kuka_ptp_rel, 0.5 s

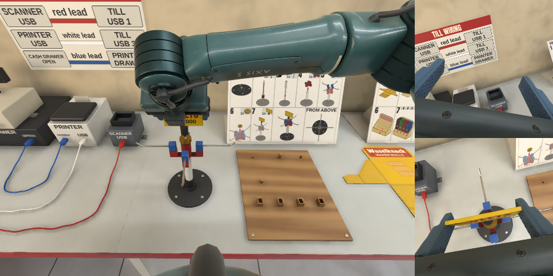R joints 107 6 -95 100 -112 87 95, 483 56 277, 61 0 -79, 0 -100 0, 89. L joints 22 36 45 143 -115 89 -19, 387 362 446, 98 -18 -7, -19 -88 -44, 110. Torso joints 405. Base. Head 0 42. Camera 113 0 540, 74 0 -67, 0 -100 0

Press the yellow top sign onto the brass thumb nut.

R: PTP_REL {A1 -0.45, A2 -0.04, A3 -0.41, A4 0.30, A5 -0.55, A6 -0.20, A7 0.50}
R: GRIP(79.2)
